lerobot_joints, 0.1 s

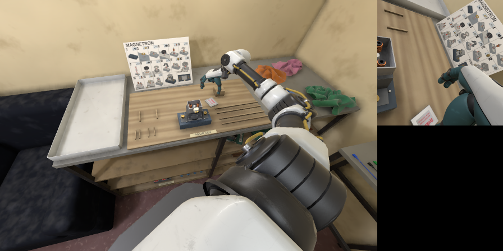R joints 11 65 82 80 -64 -28, 454 -564 156, 0 0 -100, 95 31 0, 84, tips 15 -2 124, 24 96 125, 7 96 125, -10 40 66, -22 39 59. Torso joints 442. Base. Head -41 53. Camera 47 -55 677, 45 -39 -80, -65 -76 0
{"j1.pos": 10.9, "j2.pos": 65.2, "j3.pos": 82.4, "j4.pos": 80.0, "j5.pos": -63.8, "j6.pos": -27.7, "grip.pos": 87, "thumb_x.pos": 15.3, "thumb_y.pos": -2.4, "thumb_z.pos": 123.9, "index_x.pos": 23.7, "index_y.pos": 96.2, "index_z.pos": 125.3, "middle_x.pos": 6.6, "middle_y.pos": 96.0, "middle_z.pos": 125.1, "ring_x.pos": -9.8, "ring_y.pos": 40.5, "ring_z.pos": 66.3, "little_x.pos": -21.7, "little_y.pos": 38.9, "little_z.pos": 59.4, "t1.pos": 442.3, "forward.pos": 0.0, "left.pos": 0.0, "turn_left.pos": 0.0, "pan.pos": -40.7, "tilt.pos": 53.1}

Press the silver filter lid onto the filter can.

{"j1.pos": 10.2, "j2.pos": 62.9, "j3.pos": 81.1, "j4.pos": 75.2, "j5.pos": -61.2, "j6.pos": -23.3, "grip.pos": 83, "thumb_x.pos": 15.3, "thumb_y.pos": -0.4, "thumb_z.pos": 123.9, "index_x.pos": 23.7, "index_y.pos": 94.3, "index_z.pos": 125.3, "middle_x.pos": 6.6, "middle_y.pos": 94.0, "middle_z.pos": 125.1, "ring_x.pos": -9.8, "ring_y.pos": 40.5, "ring_z.pos": 66.4, "little_x.pos": -21.5, "little_y.pos": 38.9, "little_z.pos": 59.4, "t1.pos": 442.3, "forward.pos": -0.1, "left.pos": 0.0, "turn_left.pos": 0.0, "pan.pos": -40.6, "tilt.pos": 53.1}
